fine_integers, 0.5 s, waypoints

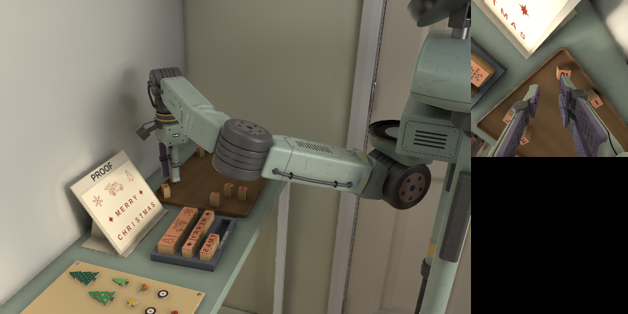R 775 26 85, -1 0 -100, 82 -57 -1, 28. Base. Camera 170 936 633, 38 -82 -42, -91 -42 0
77540,2570,8540,-27804,-14514,157,2812,0,0,0

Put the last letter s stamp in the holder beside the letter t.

79461,1304,6561,-28348,-13484,17,2811,-30,18,4
